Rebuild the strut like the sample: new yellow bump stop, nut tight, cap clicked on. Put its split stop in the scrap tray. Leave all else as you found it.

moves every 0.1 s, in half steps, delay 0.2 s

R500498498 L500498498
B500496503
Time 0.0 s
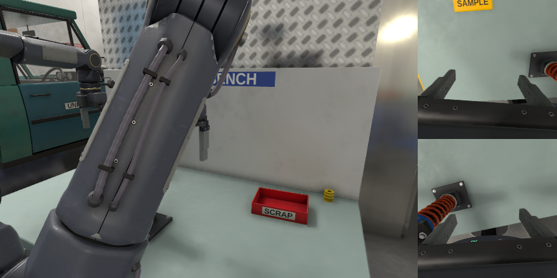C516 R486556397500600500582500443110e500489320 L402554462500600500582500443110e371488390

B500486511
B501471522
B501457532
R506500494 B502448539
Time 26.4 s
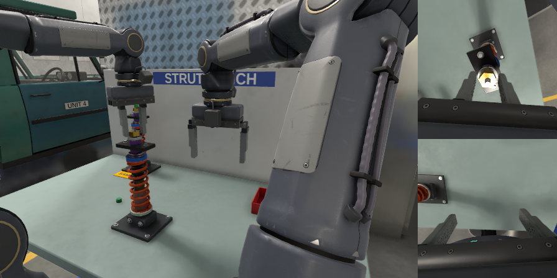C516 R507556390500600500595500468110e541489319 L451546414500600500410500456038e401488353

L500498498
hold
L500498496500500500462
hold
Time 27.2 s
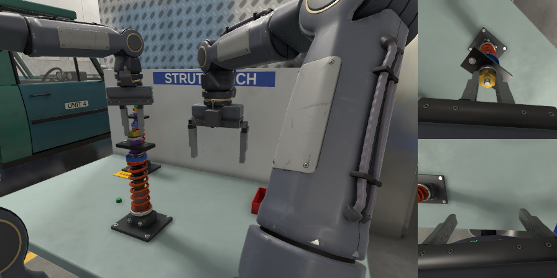C516 R507556390500600500595500468110e541489319 L451547414500600500401500487026e400488354

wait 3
L502498498
L504498498
hold
hold
L504498498500468500500
L504498498500434500500
L504498498500410500500
L504498498500396500500
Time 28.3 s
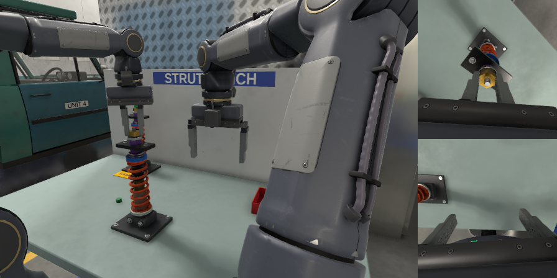C516 R507556390500600500595500468110e541489319 L451547414500600500404500472026e401488353

L504498498500386500500
L502498498500386500500
L502498498500384500500
L502498498500384500500
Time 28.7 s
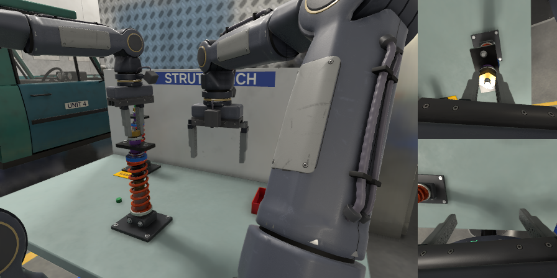C516 R507556390500600500595500468110e541489319 L451546414500600500449500414026e402487352

L502498498500384500500
L502498498500384500500
L502498498500382500500
L502498498500386500500
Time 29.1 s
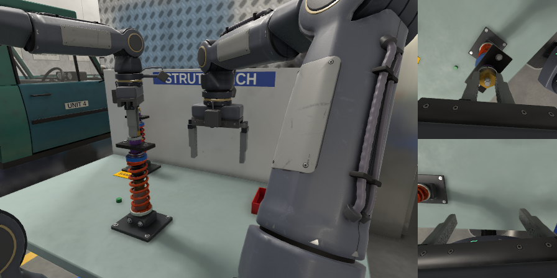C516 R507556390500600500595500468110e541489319 L451546414500600500530500405026e404486351

L504498496500386500500
L504498496500386500500
L504498496500388500500
L504498496500384500500
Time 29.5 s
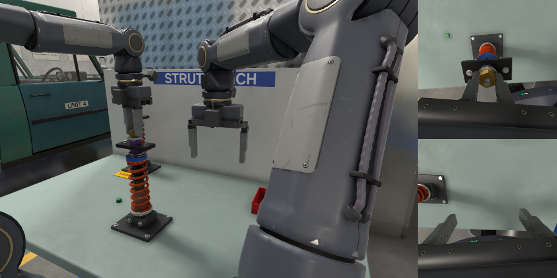C516 R507556390500600500595500468110e541489319 L451546414500600500591500459026e406485349

L504498496500388500500
L504498496500388500500
L504498496500386500500
L504498496500386500500
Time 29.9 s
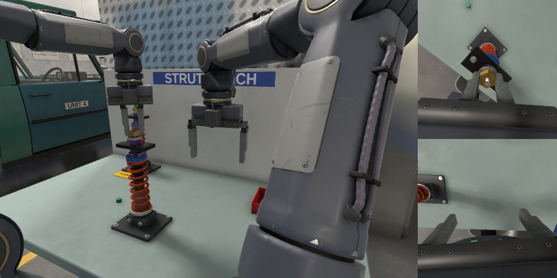C516 R507556390500600500595500468110e541489319 L451546414500600500592500540026e408484348

L504498496500386500500
L504498496500386500500
L506498498500384500500
L506498498502388500500
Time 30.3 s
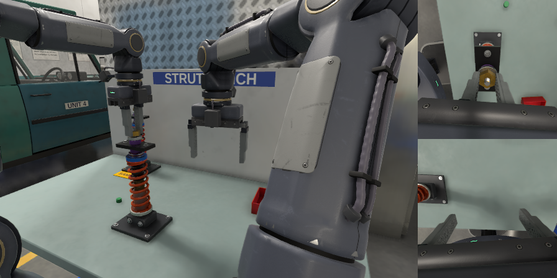C516 R507556390500600500595500468110e541489319 L451546414500600500532500595026e410484347

L506498498502402500500
L506498498502422500512
L504498498502452500500
hold
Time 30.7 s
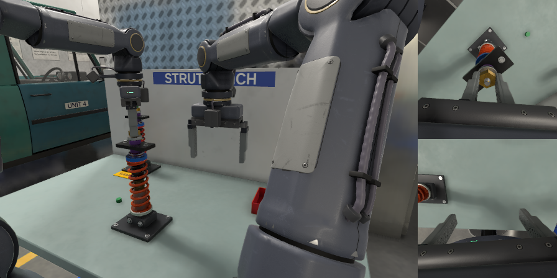C516 R507556390500600500595500468110e541489319 L451546414500600500458500591026e412483346

L504498498
L500498498500506500500
L500498498500536500500
L500500498500570500500
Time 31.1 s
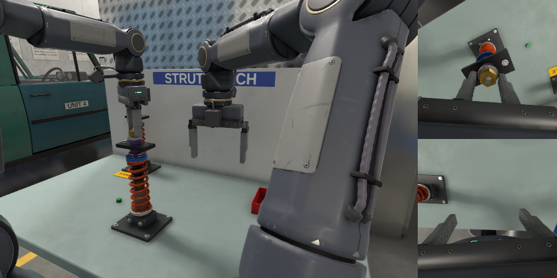C516 R507556390500600500595500467110e541489319 L452546414500600500446500584038e412483346

L500500498500596500500
L498498498500608500500
L498498498500614500500
L500498498500614500500
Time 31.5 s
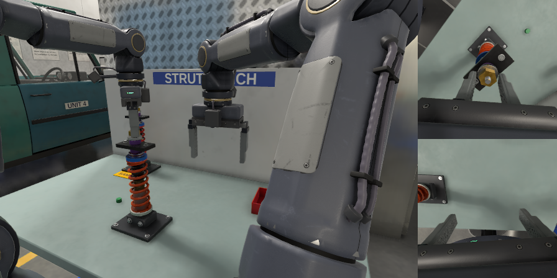C516 R507556390500600500595500468110e541489319 L451546414500600500497500600038e410483347

L500498498500612500500
L500498498500614500500
L500498498500616500500
L500500498500616500500
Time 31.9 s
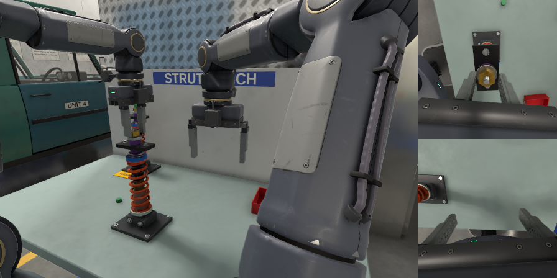C516 R507556390500600500595500468110e541489319 L451546414500600500564500577038e409484348

L500498498500616500500
L500498496500614500500
L500498496500614500500
L500500498500612500500
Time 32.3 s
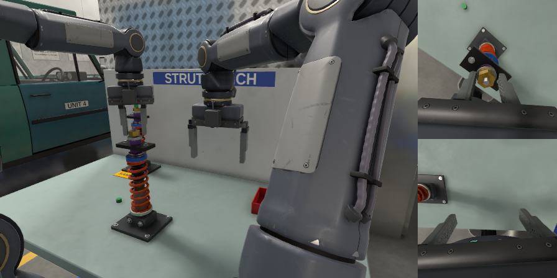C516 R507556390500600500595500468110e541489319 L451546414500600500600500493038e407485349

L500500498500614500500
L500498498500612500500e488508512
L500498498502612500500
L498498498502614500500
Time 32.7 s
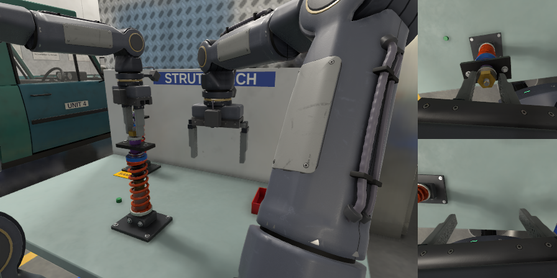C516 R507556390500600500595500468110e541489319 L451546414500600500562500422038e405486351

L500498498500614502500
L500500498500614502500
L500500498500612500500
L500498496500614500500
